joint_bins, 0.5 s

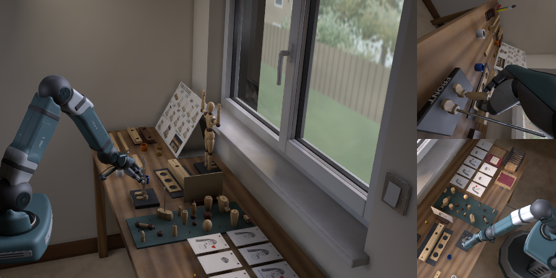R joints -43 28 123 -23 -54, 484 372 88, 64 -7 -77, 12 99 1, 9, tips 15 29 124, 16 62 126, 7 45 62. Torso joints 560. Base. Camera 342 -1376 1004, 21 90 -39, 98 -21 4

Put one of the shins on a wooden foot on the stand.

128 129 128 127 128 0 127 120 130 127 135 131 128 128 128 128 128 128 128
